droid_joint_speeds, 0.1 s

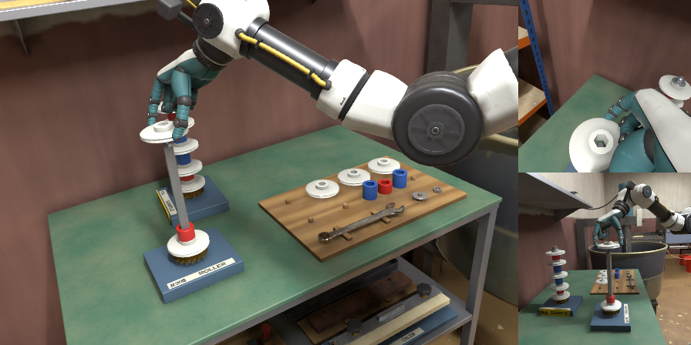R joints 53 -5 67 1 -75 36, 714 -147 300, 19 43 -88, 92 -40 0, 51, tips 15 2 124, 15 90 126, 7 45 63, -10 42 56, -22 42 51. Torso joints 412. Base. Camera 245 372 544, 44 -77 -46, -89 -45 -10

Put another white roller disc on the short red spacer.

[-0.09, 0.01, -0.06, 0.01, 0.16, -0.01, 0.63, 0.000, 0.000, 0.000, 0.000, 0.000, 0.000, 0.000, 0.000, 0.000, 0.000, 0.000, 0.000, 0.000, 0.000, 0.000, 0.000, 0.000, 0.000, 0.00]
